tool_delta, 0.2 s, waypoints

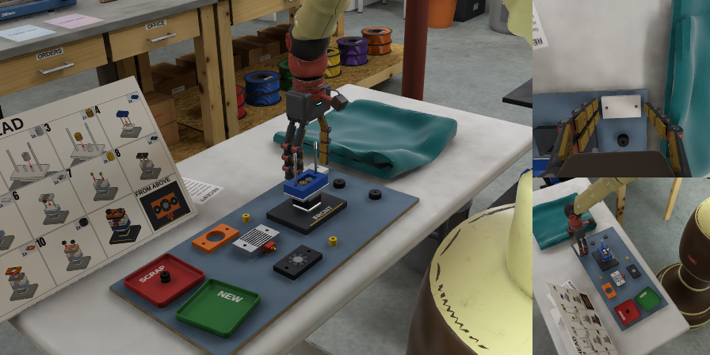R 60 598 1160, -1 100 0, 66 1 75, 90. Camera 631, -3 47 88, 100 6 0

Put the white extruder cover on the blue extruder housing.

R500500504500500500500
